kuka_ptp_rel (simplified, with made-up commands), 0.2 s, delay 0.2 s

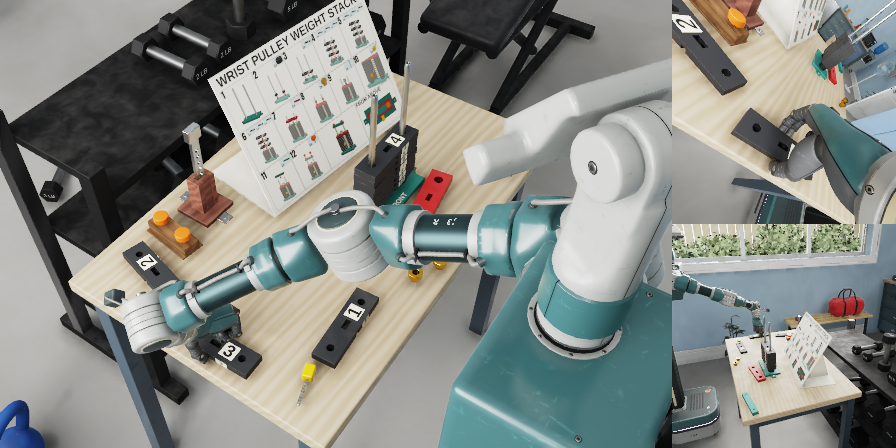R joints 65 -2 -99 41 56 -98 137, 581 -39 16, -9 -2 -100, 3 -100 2, 47, tips 15 15 125, 23 77 125, 6 77 126, -10 40 66, -22 39 60. Torso joints 729. Base. Camera 16 428 1108, 37 -55 -75, -83 -56 0

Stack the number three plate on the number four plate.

GRIP(40.2)
SET_thumb({thumb_x 0.4, thumb_y 3.6, thumb_z -0.9})
SET_index({index_x -0.8, index_y -1.9, index_z -0.4})
SET_middle({middle_x 0.0, middle_y -4.1, middle_z -1.1})
